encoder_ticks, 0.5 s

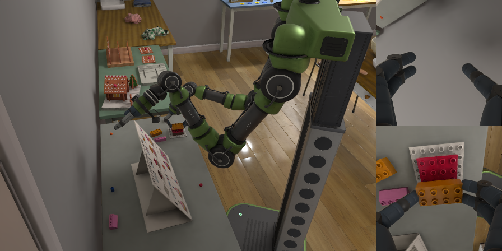R joints 1 7 92 20 -64 148, 570 -196 804, 0 0 -100, -89 -46 0, 57, tips 0 -36 138, 12 38 139, -12 38 140. L joints 0 20 129 -40 -97 -102, 617 291 1158, 71 0 -71, 6 100 6, 70, tips 0 44 145, 12 -43 146, -12 -43 146. Torso joints 639. Base. Camera 115 1151 1843, 23 -78 -59, -96 -28 0
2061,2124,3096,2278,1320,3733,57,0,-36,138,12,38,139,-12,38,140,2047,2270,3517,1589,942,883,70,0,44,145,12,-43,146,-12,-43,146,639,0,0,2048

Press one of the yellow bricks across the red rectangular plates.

2056,2127,3076,2269,1334,3732,42,0,-9,127,12,14,132,-12,14,133,2047,2270,3516,1589,942,883,71,0,45,145,12,-43,146,-12,-43,146,639,0,0,2048
